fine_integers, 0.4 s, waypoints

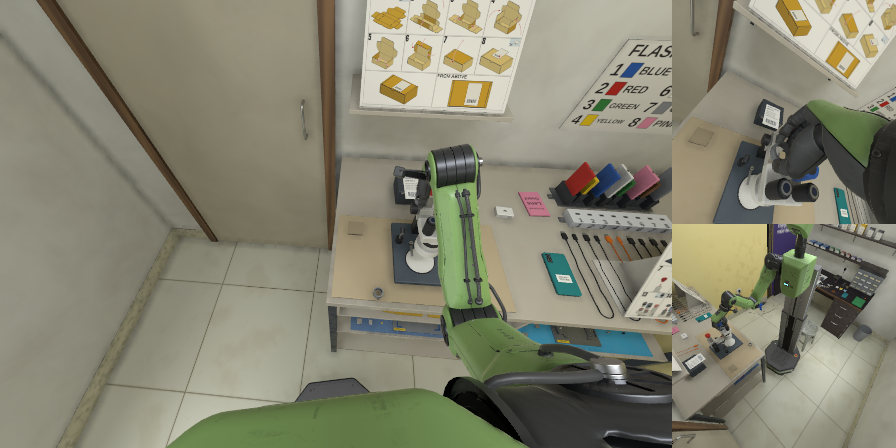R 538 -268 309, -2 -1 -100, 91 -41 -1, 23, tips 15 27 124, 25 65 125, 6 66 125, -10 42 56. Base. Camera 122 -8 822, 57 -6 -82, -11 -99 0
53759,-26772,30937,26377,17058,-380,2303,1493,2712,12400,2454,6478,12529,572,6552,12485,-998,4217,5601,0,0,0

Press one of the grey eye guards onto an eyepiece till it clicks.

50275,-31436,33819,28244,13496,-119,853,1795,5379,11463,2154,4978,12029,545,5255,11977,-998,4317,5601,-1,0,2
